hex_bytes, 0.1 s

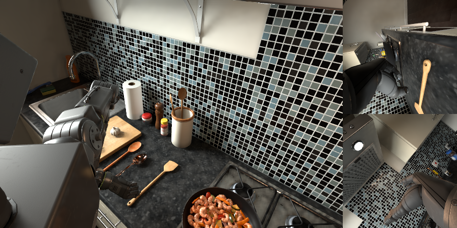R 299 280 37, 3 -15 99, 100 -4 -4, 81, tips 13 -10 103, 18 89 104, 3 90 105, -11 90 102, -24 88 86. L -132 714 472, 57 60 56, -69 -1 72, 14, tips 13 -21 105, 12 -58 105, 5 -37 63, -8 -34 55, -18 -33 50. Camera 785, 1 59 81, 100 -2 0

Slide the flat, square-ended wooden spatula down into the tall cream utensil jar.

8008008008008008000008008008008008008008008008008008008008008008008158088027F68087D5D2A800800800800800800800800800800800800800800800
